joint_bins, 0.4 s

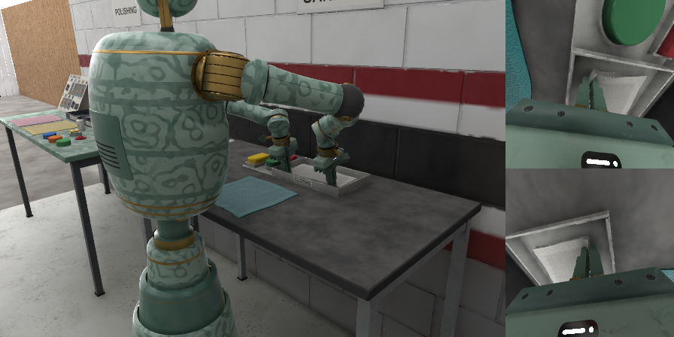R joints 79 32 -107 82 -131 67 134, 531 -188 25, 21 0 -98, -98 1 -21, 4. L joints 72 8 -96 68 -143 80 135, 529 24 25, 22 -1 -98, 98 -1 22, 4. Torso joints 385. Base. Camera -536 -982 546, 62 71 -33, 74 -67 -4

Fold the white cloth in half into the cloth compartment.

128 128 127 128 128 128 128 51 128 127 128 126 129 128 126 51 128 128 128 128
